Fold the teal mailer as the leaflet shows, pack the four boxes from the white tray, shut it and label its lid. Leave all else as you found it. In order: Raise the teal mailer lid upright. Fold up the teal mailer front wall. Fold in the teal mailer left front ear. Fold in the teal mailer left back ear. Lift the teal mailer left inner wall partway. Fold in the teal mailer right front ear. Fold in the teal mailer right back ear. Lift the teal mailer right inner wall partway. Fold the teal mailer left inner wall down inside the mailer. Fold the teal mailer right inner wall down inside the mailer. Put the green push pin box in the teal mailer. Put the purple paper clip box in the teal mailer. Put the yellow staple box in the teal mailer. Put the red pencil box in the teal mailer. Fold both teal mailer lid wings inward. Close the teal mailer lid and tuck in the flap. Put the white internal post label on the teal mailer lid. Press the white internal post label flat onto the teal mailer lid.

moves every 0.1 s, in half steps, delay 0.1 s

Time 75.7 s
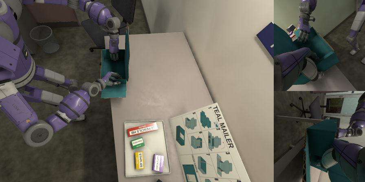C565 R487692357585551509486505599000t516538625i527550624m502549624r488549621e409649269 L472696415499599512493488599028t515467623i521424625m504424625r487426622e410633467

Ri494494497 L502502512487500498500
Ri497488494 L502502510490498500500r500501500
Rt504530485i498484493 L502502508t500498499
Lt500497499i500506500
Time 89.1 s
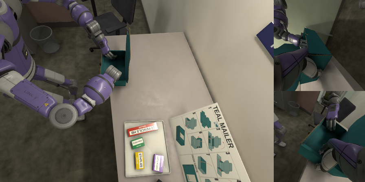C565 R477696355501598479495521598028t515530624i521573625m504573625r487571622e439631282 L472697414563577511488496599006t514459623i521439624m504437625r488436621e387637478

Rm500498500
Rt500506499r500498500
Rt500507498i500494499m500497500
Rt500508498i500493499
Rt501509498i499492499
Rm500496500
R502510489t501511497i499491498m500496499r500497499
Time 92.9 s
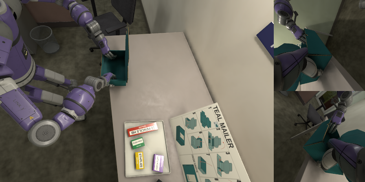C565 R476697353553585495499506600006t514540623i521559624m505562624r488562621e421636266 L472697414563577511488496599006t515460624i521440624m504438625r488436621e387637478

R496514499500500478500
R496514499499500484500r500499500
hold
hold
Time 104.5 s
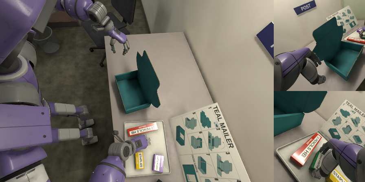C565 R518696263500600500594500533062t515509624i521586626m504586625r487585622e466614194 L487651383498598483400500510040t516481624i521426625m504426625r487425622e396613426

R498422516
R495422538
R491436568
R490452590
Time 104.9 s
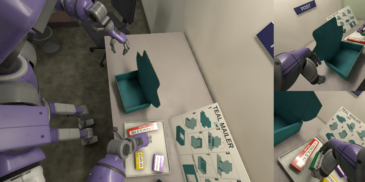C565 R517681269500600500595500533062t516509624i521586626m504586625r487585622e468611194 L487651383498598483400500510040t516481624i521426625m504426625r487425622e396613426

R486464604e563552561
R484468606
R482476606
R480486606500498500500t499517499
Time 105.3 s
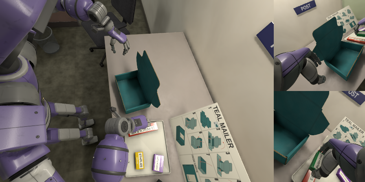C565 R514673290500600500594500533062t516509624i521586626m504586625r487585622e481623209 L487651383498598483400500510040t516481624i521426625m504426625r487425622e396613426

R480494608
R478500608e546544611
R476502606e538534611
R474504611e530532617
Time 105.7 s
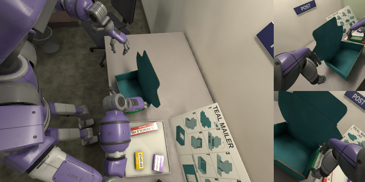C565 R509672312500600500594500534062t515509624i521586626m504586625r487585622e491632232 L487651383498598483400500510040t516481624i521426625m504426625r487425622e396613426

R474504609e520528618
R476504608e512522616
R476502608e504516614
R476504608e496512612
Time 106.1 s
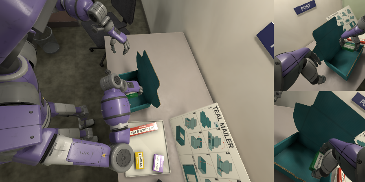C565 R504673335500600500594500533062t515509624i521586626m504586625r487585622e494637256 L487651383498598483400500510040t516481624i521426625m504426625r487425622e396613426

R476502608e490504610
R476504604e486500604
R481502572
hold
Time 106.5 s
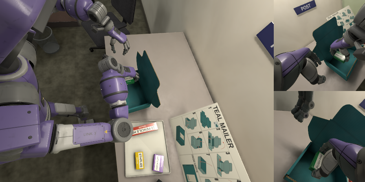C565 R500674355500600499594500534062t515509624i521586626m504586625r487585622e492638273 L487651383498598483400500510040t516481624i521426625m504426625r487425622e396613426

R500498502
hold
R500504500
R504530500
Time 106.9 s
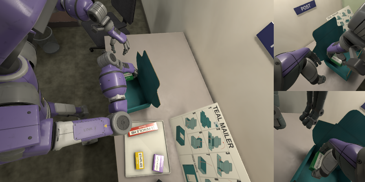C565 R499674359500600500594500534062t515509624i521586626m504586625r487585622e491638277 L487651383498598483400500510040t516481624i521426625m504426625r487425622e396613426

R508564500500502500500
R508584498 L500500500
R502588498e482528490
R500574498e484520494
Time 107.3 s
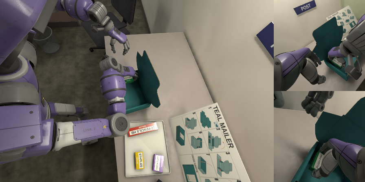C565 R500687359500600500594500533062t515509624i521586626m504586625r487585622e487644275 L487651383498598483400500510040t516481624i521426625m504426625r487425622e396613426

R500552500e488516496
R500528500
hold
hold
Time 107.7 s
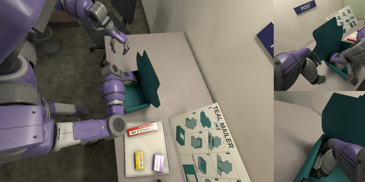C565 R500696359500600500594500533062t515509624i521586626m504586625r487585622e486646275 L487651383498598483400500510040t516481624i521426625m504426625r487425622e396613426

hold
Rt500510500i500494500m500497500r500498500
R500502500t500502500i500499500m500499500r500499500
R500500500t500499500i500501500m500501500r500501500
Rt500499500i500502500m500502500r500502500
R498498500t500499500i500502500m500502500r500503500
R498492500t500498500i500503500m500503500r500503500
R500462500t500492500i500507500m500507500r500508500
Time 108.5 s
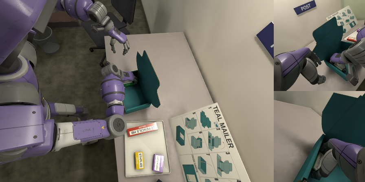C565 R500696359500600500594500533069t515506624i521589626m504589625r487588622e486646275 L487651383498598483400500510040t516481624i521426625m504426625r487425622e396613426

R502430500t500488500i500512500m500512500r500511500
R500412500t500485499i500512499m500514500r500514500e522466506
R500412494i500508499r500511500e524464504
R509420472500496500500e528468479
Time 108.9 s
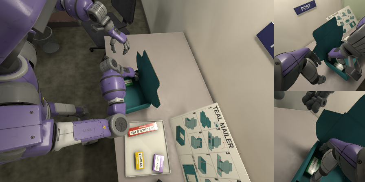C565 R500682359500600500594500533096t515491624i521602625m504603626r487602622e489642276 L487650383498598483400500510040t516481624i521426625m504426625r487425622e396613426

R517444444500492500500e527478445
R526468417500490500500e522484412
R530488399500488500500e514486388
R532500393498486502500e504486376
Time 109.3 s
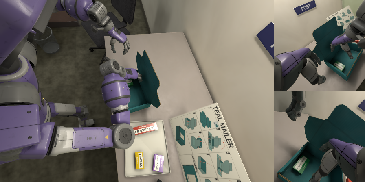C565 R505671343501600501592499539096t515488623i521603625m504605625r487606622e494636259 L487650383498598483400500510040t516481624i521426625m504426625r487425622e396613426

R532502391498486502500e496480374
R532502393500486500500e486474374
R534502389500486500500e476466372
R532500391500486500500e468460379
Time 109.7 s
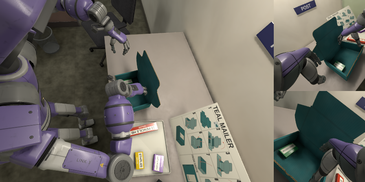C565 R512671320500600500587499549096t515488623i521603625m504605625r487606622e492631232 L487651383498598482400500510040t516481624i521426625m504426625r487425622e396613426

R532500393500486500500e460454387
R532500391500486502500
R534500391500486502500
R534502391500486500500
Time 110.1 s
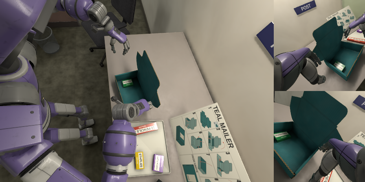C565 R518671297500600500582500558096t515488623i521603625m504605625r487606622e482620209 L487651383498598483400500510040t516481624i521426625m504426625r487425622e396613427

R534504393498484500500
R536510397498476500500
R538516397500470500500
R540522401500466500500
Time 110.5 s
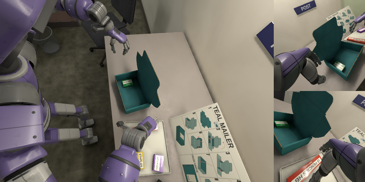C565 R525673278500600500573500569096t515488623i521603625m504605625r487606622e473612198 L487651383498598483400500510040t516481624i521426625m504426625r487425622e396613426

R540524409500462500500
R542526411500460500500
R542526413500460500500
R540526417500458500500
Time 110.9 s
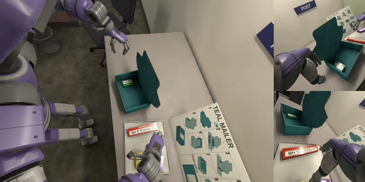C565 R535679256500600500549500587096t515488623i521603625m504605625r487606622e468608193 L487651383498598483400500510040t516481624i521426625m504426625r487425622e396613426

R538528417500458500500
R540526417500460500500
R539524421500462500500e537526533
R523516450500474498500
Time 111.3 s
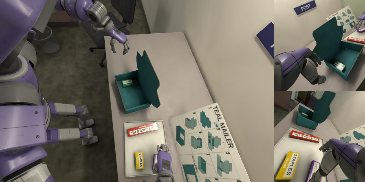C565 R543684239499600501522500597096t515488623i521603625m504605625r487606622e474613199 L487651383498598483400500510040t516481624i521426625m504426625r487425622e396613426

hold
R500500496
hold
R502504500t500501500i500499500m500497500r500498500
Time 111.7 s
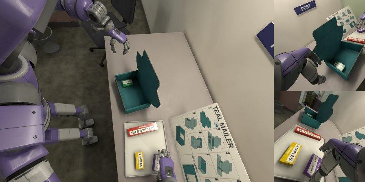C565 R544685236500600501518499598096t515488623i521603625m504605625r487606622e475614200 L487651383498598483400500510040t516481624i521426625m504426625r487425622e396613427

R502524502498504500500t500507501i500493500m500492500r500492500
R504546502t500512501i500491500m500488500r500489500
R502552502500504500500t500514501i500492499m500488500r500489500
R502544500t500504501i500502500m500499500r500494500
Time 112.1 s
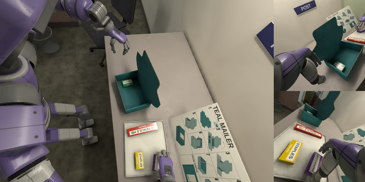C565 R544691237500600500520500598081t515498624i521593626m504595625r487596622e476616201 L487651383498598483400500510040t516481624i521426625m504426625r487425622e396613427

R500526500t500509500i500497500m500498500r500495500
Rr500495500
Rt500511500i500495500m500496500r500499500
Rt500512501r501498500
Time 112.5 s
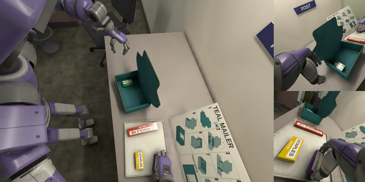C565 R545695237500600500520500598076t516502625i521592626m504593625r488593621e476619203 L487651383498598483400500510040t516481624i521426625m504426625r487425622e396613427

Rt500513501i500495501m500496500
Rt500514501i500494501
Rt500515500i500493500m500495500
hold
Rt500517500i500492501r500497500
Rt500518500m500494500r500496500
R500496500
R500470500
R498438504
R490420518500508500500
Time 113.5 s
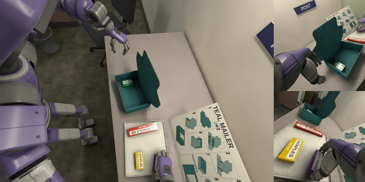C565 R544689237500600500521500598076t516502624i521592626m504593625r487593621e475616201 L487651383498598483400500510040t516481624i521426625m504426625r487425622e396613427

R481428538500518500500
R471448561500530502500
R463470579500536502500t499519500i500491500
R460482585500538500500
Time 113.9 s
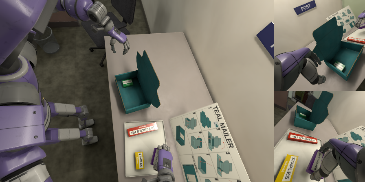C565 R539678248500600499539501592075t516502625i521592626m504593625r487593621e469609195 L487651383498598483400500510040t516481624i521426625m504426625r487425622e396613427

R458482585502538500500
R456480587502540500500
R456482587502538500500
R458484593502538500500
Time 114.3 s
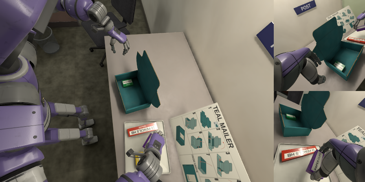C565 R531675264500600499560501580075t516502625i521592626m504593625r487593621e468607193 L487651383498598483400500510040t516481624i521426625m504426625r487425622e396613427

R460486595502536502500e533522527
R464488599502534500500e545532541
R466490601502530500500e553544555
R466498603500524500500e557556567
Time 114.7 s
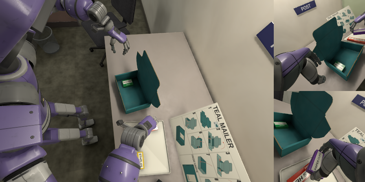C565 R521672287500600500579500561075t516502625i521592626m504593625r487593621e477614202 L487651383498598483400500510040t516481624i521426625m504426625r487425622e396613426

R470498603500518500500e558556581
R470500607500516500500e558556595
R472502605500516500500e552552605
R470504605500516500500e544548611
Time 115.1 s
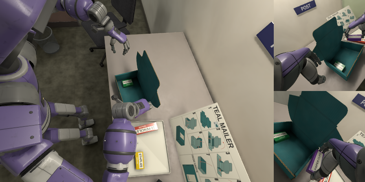C565 R516672306500600500586500552075t516502625i521592626m504593625r487593621e486623215 L487651383498598483400500510040t516481624i521426625m504426625r487425622e396613426

R470502605500516500500e536542619
R470502605500516500500e528536621
R470500605500516500500e518530626
R470502607500516500500e508524628
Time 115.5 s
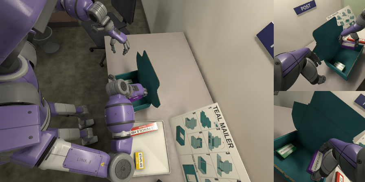C565 R509672331499600500592501539075t516502625i521592626m504593625r487593621e495634246 L487651383498598483400500510040t516481624i521426625m504426625r487425622e396613426

R472502599500514498500e500518618
R479500564500510498500
hold
R500498500502500500500
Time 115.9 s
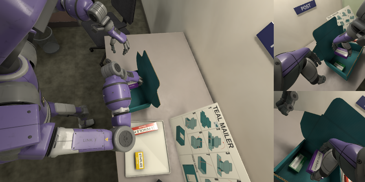C565 R505672345500600500595500532075t516502625i521592626m504593625r487593621e494636263 L487651383498598483400500510040t516481624i521426625m504426625r487425622e396613427

hold
R500506500
R500538500
R500570500
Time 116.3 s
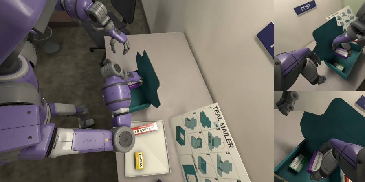C565 R505675345500600500594500533075t516502625i521592626m504593625r487593621e494637262 L487651383498598483400500510040t516481624i521426625m504426625r487425622e396613426

R500588498e480530492
R500584500e482526494
R500568500
R498548500
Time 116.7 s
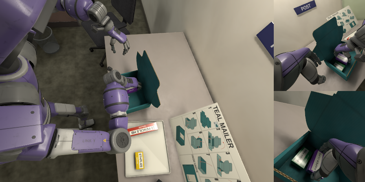C565 R505693345500600500594500533075t516502625i521592626m504593625r487593621e490643261 L487651383498598483400500510040t516481624i521426625m504426625r487425622e396613426

R500522500
R500508500
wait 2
Rt499510501i500496501m501497500r500498500
R500500500t500501500i500500501m500499500r500500501
R500498500t500499500i500501500m500501500r500501500
R500498500t500499500i500501500m500502500r500502500
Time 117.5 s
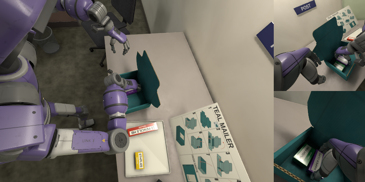C565 R505695345500600500594500533079t516500624i521593626m504594625r487594621e489644261 L487651383498598483400500510040t516481624i521426625m504426625r487425622e396613426

R500498500t500498500i500502499m500503500r500502500
R500492500t500498500i500503500m500503500r500503500
R500464500t500496500i500504500m500503500r500505500
R500436500r500503500
R500418500e522466508
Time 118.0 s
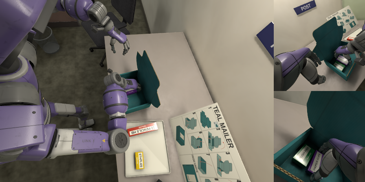C565 R505690345500600501595500533086t516496624i521598626m504597625r487599621e490643261 L487651383498598483400500510040t516481624i521426625m504426625r487425622e396613426

R502414496m500501500e524462506
R506426474498502500500e520468484
R509446446e513476456
R513468420500504500500e507482426
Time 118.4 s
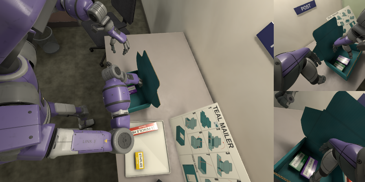C565 R506674341500600500595500532088t516495624i521598626m504598625r487599621e494636257 L487651383498598483400500510040t516481624i521426625m504426625r487425622e396613426

R516488402500504500500e496486404
R516500396500504502500e488486394
R518500396500504502500e480480392
R518502396498504500500e474476394
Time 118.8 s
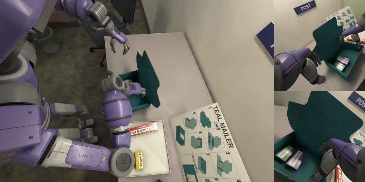C565 R509671321500600501596500529088t516495624i521598626m504598625r487599621e492632235 L487651383498598483400500510040t516481624i521426625m504426625r487425622e396613426

R516500398498504500500e468468397
R516502398500504500500e460462399
R518500396500506500500
R516504396500506500500
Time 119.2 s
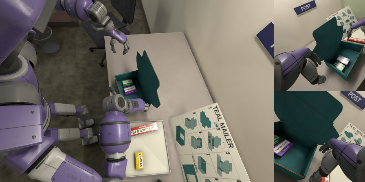C565 R512672299500600500596500527088t516495624i521598626m504598625r487599621e484625214 L487651383498598483400500510040t516481624i521426625m504426625r487425622e396613427

R516506396500506500500
R516512398500506502500
R514518396498508502500
R514526398500512500500
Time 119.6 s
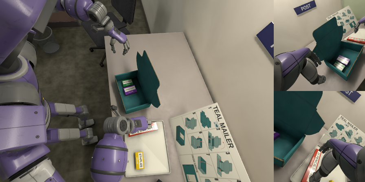C565 R516673277500600500597500522088t516495624i521598626m504598625r487599621e471614197 L487651383498598483400500510040t516481624i521426625m504426625r487425622e396613427

R512532400500512500500
R512534402500512500500
R512534402500512500500
R512534400500512500500
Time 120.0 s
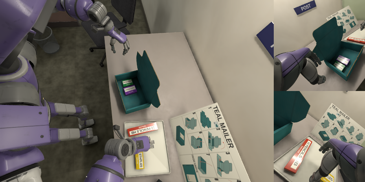C565 R518680256500600500599500514088t516495624i521598626m504598625r487599621e461603189 L487651383498598483400500510040t516481624i521426625m504426625r487425622e396613426

R510532408500512500500
R507520440
R504508476
hold
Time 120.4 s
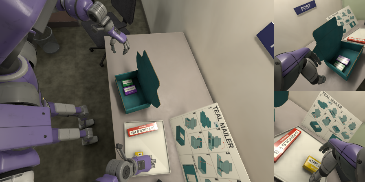C565 R520685241500600501600500508088t516495624i521598626m504598625r487599621e457598187 L487651383498598483400500510040t516481624i521426625m504426625r487425622e396613426

hold
R500500502
hold
R500498502
R500498502
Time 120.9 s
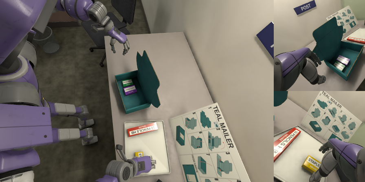C565 R520685241500600500600500508088t516495624i521598626m504598625r487599621e457598187 L487651383498598483400500510040t516481624i521426625m504426625r487425622e396613426

hold
hold
R500506502t499506500i500496500m500495500r500494500
R500512502t499511500i500490500m500489500r500488500
R500516500t500511500i500490500m500488500r500488500
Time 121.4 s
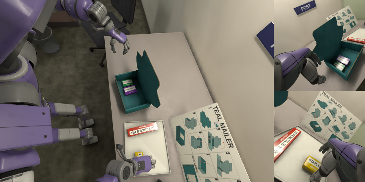C565 R520686241500600500600500508077t515501625i521593626m504593625r487592621e457599187 L487651383498598483400500510040t516481624i521426625m504426625r487425622e396613426

R500516500t500511500i500490500m500488500r500488500
R500514502t500511500i500490500m500488500r500488500
R500514502t500510500i500490500m500488500r500488500
R500514500t500510500i500489500m500493500r500495500
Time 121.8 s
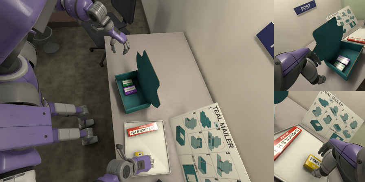C565 R520689242500600500600500508048t515515625i521579626m504577625r487576622e458601188 L487651383498598483400500510040t516481624i521426625m504426625r487425622e396613426

R500516500t500508500i500494500m500495500r500495500
R500526500t500503500i500495500m500497500
R500534500m500499500
R500526500t500504499i500494499m500498499r500493500
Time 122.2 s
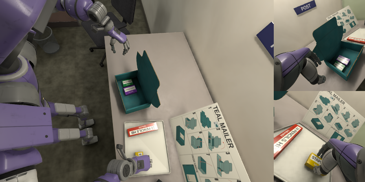C565 R521693242500600501600500508037t515521625i521572626m504572625r487572621e459603188 L487651383498598483400500510040t516481624i521426625m504426625r487425622e396613426

Rt501508499i500494499m500498500
hold
hold
hold
hold
